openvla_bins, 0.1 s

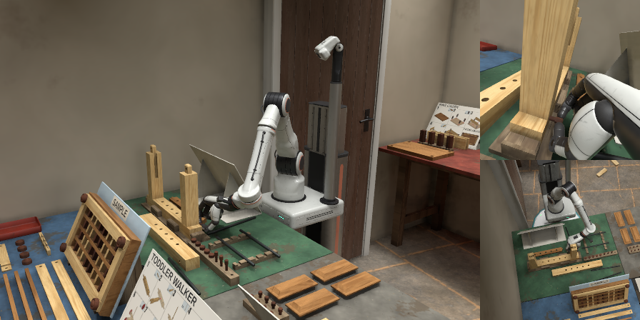R -166 281 1871, -49 84 24, -48 -49 73, 1, tips 24 50 154, 26 79 156, 9 64 89, -15 61 79, -31 60 72. Base. Camera 1595, 0 -96 -29

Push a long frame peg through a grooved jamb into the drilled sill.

126 128 127 128 128 128 0 128 128 128 128 128 128 128 128 128 128 128 128 128 128 128 128 128 128
